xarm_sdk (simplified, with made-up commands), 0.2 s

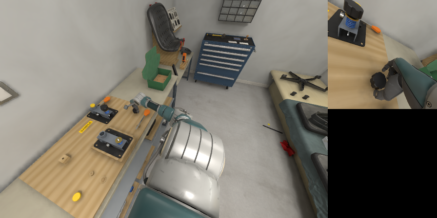R 525 -552 56, 3 -3 -100, 87 -48 4, 41, tips 15 8 124, 16 85 126, 7 43 74, -10 40 66, -21 39 59. Base. Head -68 49. Camera 81 -79 750, 24 -61 -75, -93 -37 0
arm.set_servo_cartesian([524.9, -551.7, 56.2, 177.7, 0.5, 61.1])
arm.set_gripper_position(363)
arm.move_thumb(15.0, 8.3, 124.4)
arm.move_index(15.5, 85.4, 125.7)
arm.move_middle(6.6, 43.4, 73.7)
arm.move_ring(-9.8, 40.0, 65.8)
arm.move_little(-21.2, 38.9, 59.2)
base.move(0.0, 0.0, 0.0)
head.move(-68.4, 48.7)

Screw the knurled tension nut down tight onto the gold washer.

arm.set_servo_cartesian([524.8, -551.2, 50.3, 177.7, 0.5, 61.1])
arm.set_gripper_position(315)
arm.move_thumb(15.0, 12.4, 124.4)
arm.move_index(15.0, 81.4, 125.7)
arm.move_middle(6.6, 43.4, 73.8)
arm.move_ring(-9.9, 40.0, 66.0)
arm.move_little(-20.9, 38.9, 59.2)
base.move(0.0, 0.2, 0.0)
